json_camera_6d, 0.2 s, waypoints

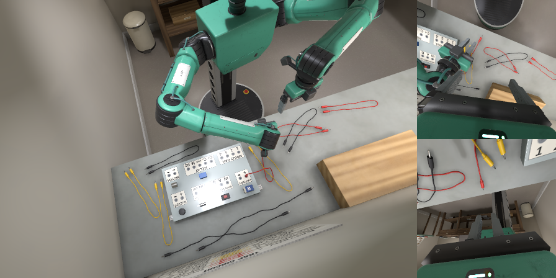R 237 -70 968, 8 -32 94, -97 19 14, 22. L 318 -135 772, 10 38 92, 88 -46 10, 110. Base. Camera 1033, -10 -38 -92
{"right": {"position": [0.237, -0.070, 0.968], "rotation": [0.227, 0.928, 0.296, -0.971, 0.192, 0.142], "gripper": 0.022}, "left": {"position": [0.318, -0.135, 0.772], "rotation": [-0.458, -0.803, 0.383, 0.884, -0.458, 0.097], "gripper": 0.110}, "base": [0.000, 0.000, 0.000]}

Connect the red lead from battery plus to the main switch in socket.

{"right": {"position": [0.253, -0.075, 1.008], "rotation": [0.142, 0.914, 0.380, -0.990, 0.129, 0.061], "gripper": 0.022}, "left": {"position": [0.319, -0.135, 0.771], "rotation": [-0.458, -0.802, 0.383, 0.884, -0.457, 0.098], "gripper": 0.110}, "base": [0.000, 0.000, 0.000]}
